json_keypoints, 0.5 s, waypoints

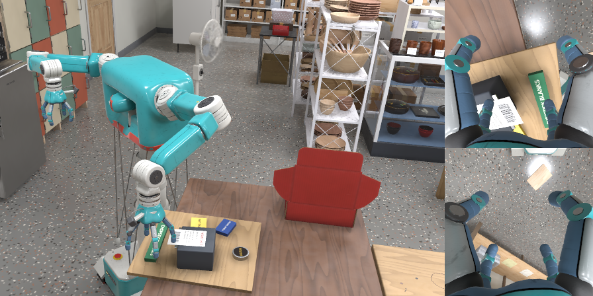R 343 -158 213, 0 0 -100, 71 70 0, 97, tips 0 -55 123, 55 0 123, 0 55 123, -55 0 124. L 368 681 124, 8 14 -99, 95 -30 4, 118, tips 0 65 123, 66 0 124, 0 -66 124, -66 0 123. Base. Camera 837 1585 940, -56 -70 -45, -80 60 4
{"right": {"points": [342.9, -157.1, 332.9, 301.4, -198.6, 213.1, 384.2, -116.5, 212.8], "thumb": [0.0, -55.0, 123.3], "index": [54.6, 0.0, 123.5], "middle": [0.0, 54.9, 123.4], "ring": [-54.7, 0.0, 123.6]}, "left": {"points": [357.8, 664.1, 242.3, 433.2, 660.7, 126.4, 302.1, 701.9, 121.5], "thumb": [0.0, 65.5, 123.4], "index": [65.8, 0.0, 123.6], "middle": [0.0, -65.5, 123.6], "ring": [-65.5, 0.0, 123.4]}, "base": [0.0, 0.0, 0.000]}

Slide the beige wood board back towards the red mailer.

{"right": {"points": [342.9, -157.1, 332.9, 301.4, -198.7, 213.1, 384.4, -116.3, 212.7], "thumb": [0.0, -55.2, 123.3], "index": [55.2, 0.0, 123.6], "middle": [0.0, 55.1, 123.5], "ring": [-55.3, 0.0, 123.8]}, "left": {"points": [320.4, 782.9, 179.2, 416.9, 807.1, 82.9, 283.2, 817.3, 50.4], "thumb": [0.0, 65.4, 123.5], "index": [66.1, 0.0, 123.6], "middle": [0.0, -65.8, 123.5], "ring": [-65.5, 0.0, 123.6]}}
